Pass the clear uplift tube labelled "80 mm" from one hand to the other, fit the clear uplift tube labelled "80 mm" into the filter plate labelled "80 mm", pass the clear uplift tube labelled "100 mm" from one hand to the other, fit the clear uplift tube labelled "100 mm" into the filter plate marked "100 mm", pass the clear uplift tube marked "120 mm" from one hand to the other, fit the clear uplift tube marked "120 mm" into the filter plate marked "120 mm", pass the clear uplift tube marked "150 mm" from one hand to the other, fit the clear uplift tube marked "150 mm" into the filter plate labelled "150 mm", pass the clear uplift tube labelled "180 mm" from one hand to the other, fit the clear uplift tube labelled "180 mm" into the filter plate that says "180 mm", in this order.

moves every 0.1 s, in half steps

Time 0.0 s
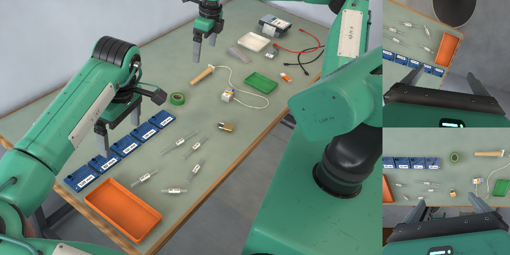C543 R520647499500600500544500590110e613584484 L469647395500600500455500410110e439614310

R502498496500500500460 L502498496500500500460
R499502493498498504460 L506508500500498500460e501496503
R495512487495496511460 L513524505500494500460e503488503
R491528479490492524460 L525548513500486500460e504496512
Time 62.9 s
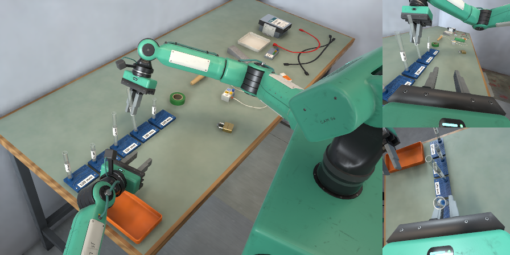C543 R464696475477586454421511560013e568664491 L479696425543525586589500455040e455692285

R511516489511500511500
R512522492509500510500
R509528493507500509500
R509530493506500507500
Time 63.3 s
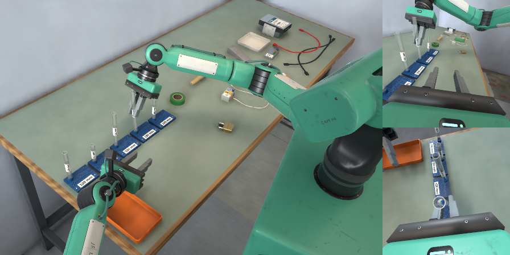C543 R466697474469586459421500561013e574665492 L479696425543525586589500455040e455692285

R507532494505500504500
R503532497503498499500
R499532497500498494500
hold
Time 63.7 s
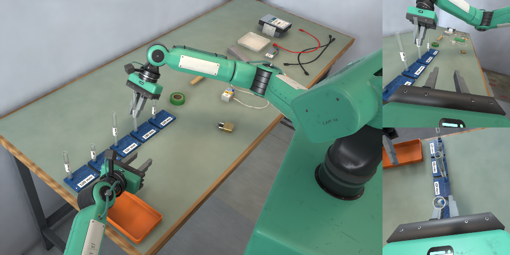C543 R467697474469586459420499560013e575665492 L479696425543525587589500455040e455692286

R501532498
hold
hold
R498532499499500493500
R498532499498500490500
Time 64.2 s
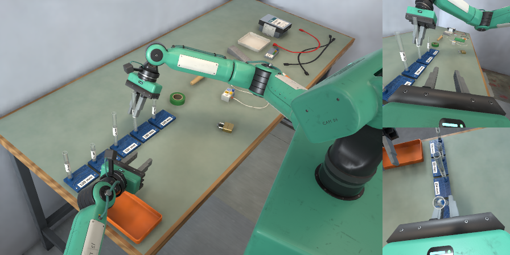C543 R466697474470586458420502560013e574665492 L479696425543525587589500455040e455692286

R500532496503502493500
R501532492510502498500
R505532493510500502500
R507532494505500504500
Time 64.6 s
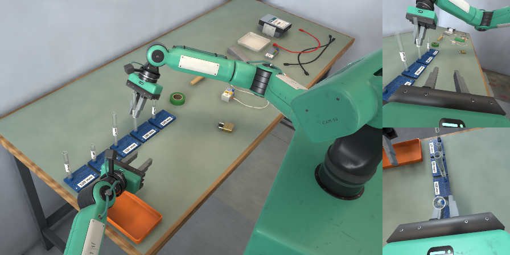C543 R467697473468586460421498561013e575665492 L479696425543525586589500455040e455692286

R504530500499500502500
R502530501494498498500
R500530500498498495500
R500524496503500493500 L500498500
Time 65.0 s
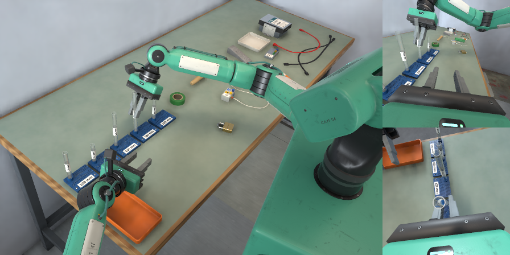C543 R467698474468585458420500560013e575666492 L479696425543525587589500455040e455692285

R500524496
hold
hold
R499524497503500493500
R497524497502500490500 L500500500
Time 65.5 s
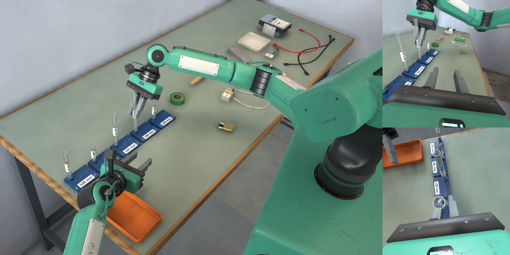C543 R467698474469585457420501560013e575666492 L479696425543525586589500455040e455692285

R498524495506502492500
R499524491511502494500
R502524490512502498500
R503524493508500501500
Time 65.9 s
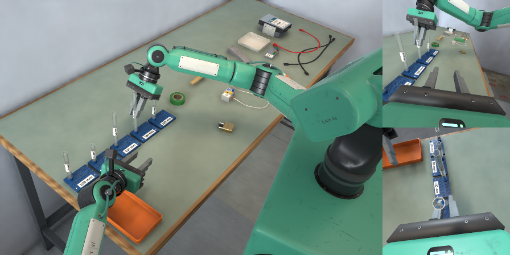C543 R467698474468586459421499561013e575666492 L479696425543525586589500455040e455692286

R503524497502498501500
R501524498498498499500
R499524497500498496500
R498520495504500495500 L500500500
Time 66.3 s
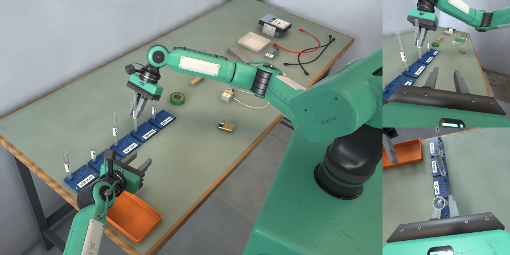C543 R467698474468585458420500560013e575666492 L479696425543525587589500455040e455692285

R498520495504500495500
R500520496
hold
hold
R500510496
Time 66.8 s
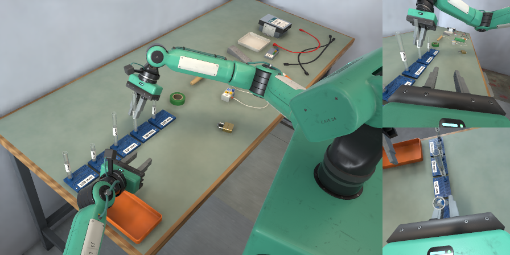C543 R467698474469586459420500560013e575666492 L479696425543525586589500455040e455692286

R500502496503500497537
R500500496 L501498498
hold
hold
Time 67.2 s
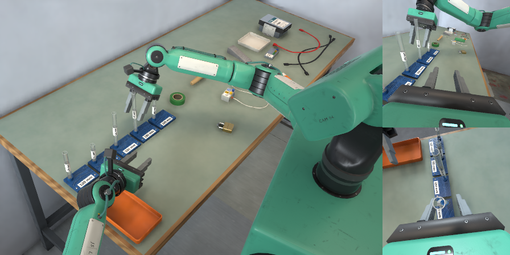C543 R467698474469586459420500560050e575666492 L479696425543525586589500455040e455692285

R502496494
R506484500
R511466509
R520440519
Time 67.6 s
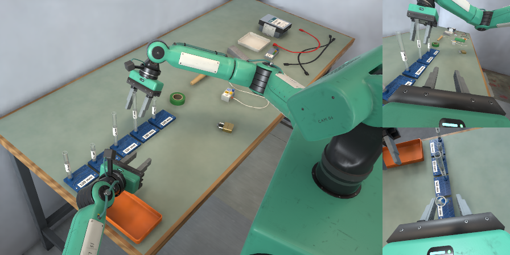C543 R468694475470586460420500560050e575664493 L479696425543525586589500455040e455692285

R533422520e517462516
R549418503 Le495494502
R560424486
R552444478
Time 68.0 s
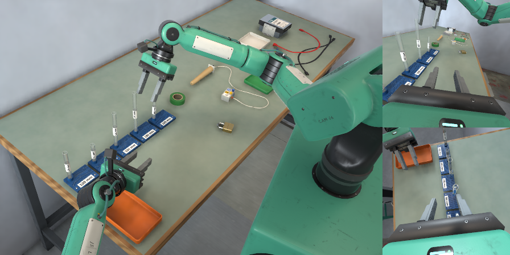C543 R479677476470587460420500561050e583656496 L479696425544525586589500455040e454691285

R536464480
R518484488
R507494494
hold
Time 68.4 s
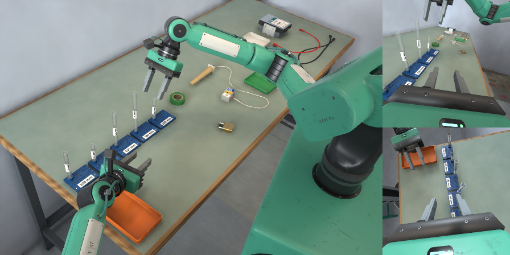C543 R482674474470587460420500560050e587655497 L479696425543525586589500455040e454691285

hold
hold
hold
hold
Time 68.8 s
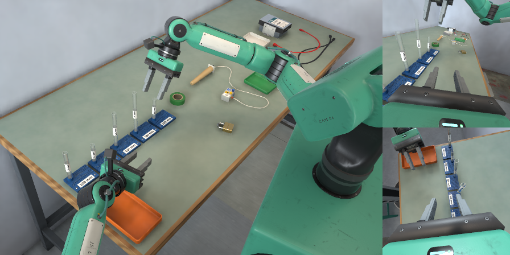C543 R482674474470587460420500560050e587655497 L479696425543525586589500455040e454691285

hold
hold
hold
hold
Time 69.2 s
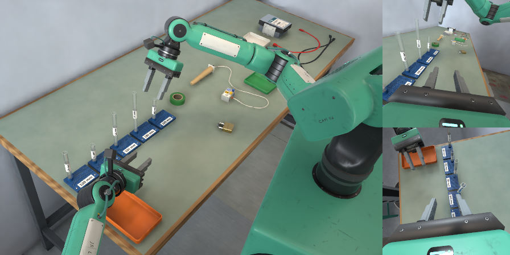C543 R482674474470587460420500560050e587655497 L479696425543525586589500455040e454691285

done
